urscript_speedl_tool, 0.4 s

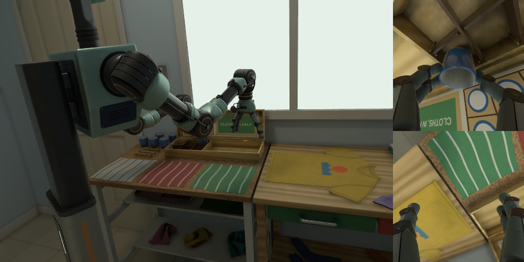R 181 394 1152, 0 100 0, -63 0 78, 126, tips 0 -75 146, 12 74 147, -12 74 147. L -22 504 1495, 35 92 18, -47 0 88, 51, tips 0 35 145, 12 -34 147, -12 -34 146. Base. Camera 599, -3 30 95, 99 10 0

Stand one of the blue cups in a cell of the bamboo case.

speedl(in_tool([0.000, 0.000, 0.000, 0.00, 0.00, 0.00]), a=5) # right
rq_move(0) # right
set_thumb([0.000, 0.000, 0.000]) # right
set_index([0.000, 0.000, 0.000]) # right
set_middle([0.000, 0.000, 0.000]) # right
speedl(in_tool([0.011, 0.001, 0.023, 0.00, 0.00, 0.00]), a=5) # left
rq_move(181) # left
set_thumb([0.000, 0.000, 0.000]) # left
set_index([0.000, 0.000, 0.000]) # left
set_middle([0.000, 0.000, 0.000]) # left
set_base([0.000, 0.000, 0.000])
